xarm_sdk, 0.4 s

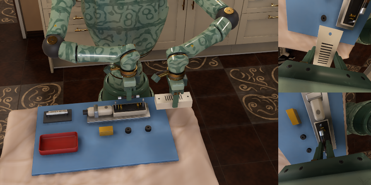R 413 -36 885, 1 -1 -100, -100 2 -1, 11. L 496 136 917, -1 -1 -100, -100 2 1, 56. Base. Camera 1635 -178 1949, -75 11 -65, 15 99 0
right.set_servo_cartesian([412.8, -35.8, 884.8, -179.6, -0.4, -90.9])
right.set_gripper_position(85)
left.set_servo_cartesian([495.6, 136.1, 917.1, 179.6, -0.3, -91.0])
left.set_gripper_position(430)
base.move(0.0, 0.0, 0.0)

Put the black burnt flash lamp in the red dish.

right.set_servo_cartesian([451.3, -114.2, 901.9, -179.7, -0.5, -90.9])
right.set_gripper_position(65)
left.set_servo_cartesian([495.6, 135.9, 917.3, 179.6, -0.3, -91.0])
left.set_gripper_position(392)
base.move(0.1, 0.1, 0.0)
